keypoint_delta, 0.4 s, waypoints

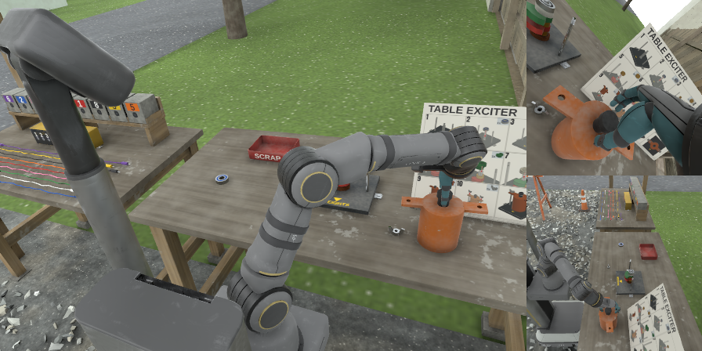R 364 564 708, 0 100 0, 42 0 91, 55, tips 12 5 104, 20 73 105, 5 73 105. Base. Camera 1532, -7 54 84, 99 13 0

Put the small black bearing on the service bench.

R484456520502500504498500496t500502500i500498500m500498500 B500500500
